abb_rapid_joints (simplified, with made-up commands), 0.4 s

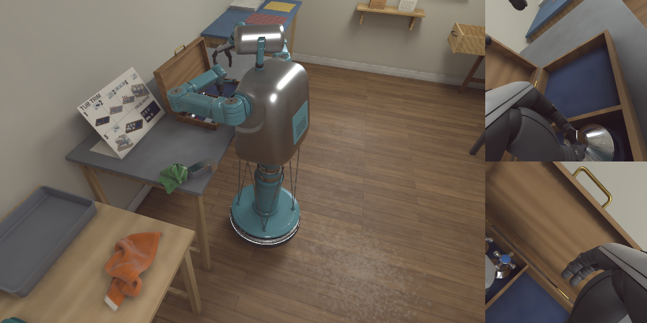R joints 93 64 -53 131 76 -92 50, 460 -240 1043, 1 0 -100, 98 21 0, 74, tips 15 3 124, 24 92 125, 6 91 125. L joints 93 4 -87 108 53 -73 56, 412 -134 904, 0 0 -100, -64 77 0, 8, tips 15 -31 124, 16 -63 125, 7 -45 63. Torso joints 225. Base. Camera -455 1108 1824, 36 -62 -69, -86 -51 1
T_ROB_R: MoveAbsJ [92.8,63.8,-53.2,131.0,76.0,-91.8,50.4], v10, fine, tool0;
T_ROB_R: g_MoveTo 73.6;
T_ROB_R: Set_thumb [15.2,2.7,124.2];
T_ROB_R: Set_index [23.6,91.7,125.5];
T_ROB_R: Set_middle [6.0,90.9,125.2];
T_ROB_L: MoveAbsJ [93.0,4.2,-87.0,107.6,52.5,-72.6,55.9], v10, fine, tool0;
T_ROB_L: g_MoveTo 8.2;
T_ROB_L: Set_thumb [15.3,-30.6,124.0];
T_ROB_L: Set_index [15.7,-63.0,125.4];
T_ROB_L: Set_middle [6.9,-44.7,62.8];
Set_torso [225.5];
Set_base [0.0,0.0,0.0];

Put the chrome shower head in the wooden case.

T_ROB_R: MoveAbsJ [92.6,64.0,-53.2,130.9,76.1,-91.6,50.2], v10, fine, tool0;
T_ROB_R: g_MoveTo 70.4;
T_ROB_R: Set_thumb [15.2,4.9,124.3];
T_ROB_R: Set_index [23.5,89.0,125.3];
T_ROB_R: Set_middle [6.0,89.8,125.2];
T_ROB_L: MoveAbsJ [91.0,4.2,-88.7,106.8,50.1,-71.2,56.0], v50, fine, tool0;
T_ROB_L: g_MoveTo 0.0;
T_ROB_L: Set_thumb [17.0,-48.8,118.2];
T_ROB_L: Set_index [18.4,-45.0,119.3];
T_ROB_L: Set_middle [6.9,-44.8,62.8];
